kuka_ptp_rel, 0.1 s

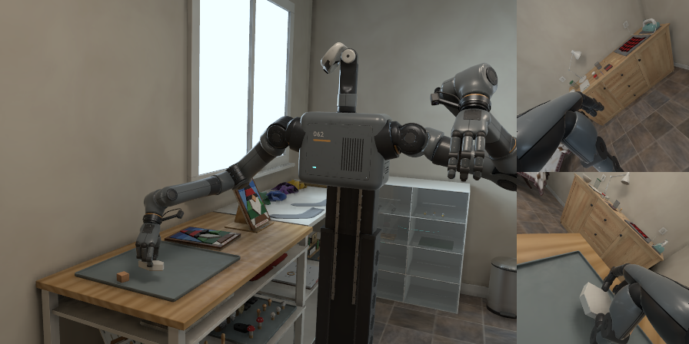R joints -20 46 17 95 73 -57 -41, 410 -540 63, 0 0 -100, 94 34 0, 24, tips 17 19 107, 26 74 109, 6 45 65, -13 41 59. L joints 12 73 23 129 74 -98 34, 480 371 476, 0 0 -100, -100 0 0, 96, tips 17 13 122, 29 -106 123, 6 -107 125, -18 -107 121. Torso joints 784. Base. Camera 1517 394 603, -89 -43 -15, -44 90 3

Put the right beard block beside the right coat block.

R: PTP_REL {A1 -2.99, A2 -1.89, A3 2.05, A4 2.16, A5 -4.23, A6 1.84, A7 7.04}
R: GRIP(8.6)
L: PTP_REL {A1 0.05, A2 0.03, A3 -0.13, A4 -0.13, A5 -0.03, A6 0.08, A7 -0.06}
